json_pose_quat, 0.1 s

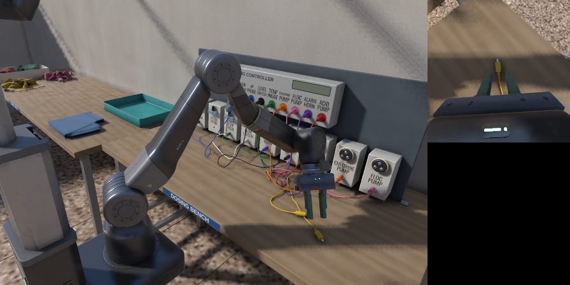R 468 -383 58, -32 -40 -86, -79 62 1, 30. Base. Camera -241 -637 615, 65 63 -43, 70 -71 1
{"arm": {"position": [0.468, -0.383, 0.058], "rotation": [0.243, 0.422, -0.866, 0.114], "gripper": 0.030}, "base": [0.000, 0.000, 0.000]}

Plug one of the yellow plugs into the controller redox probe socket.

{"arm": {"position": [0.465, -0.387, 0.050], "rotation": [0.242, 0.423, -0.866, 0.116]}}
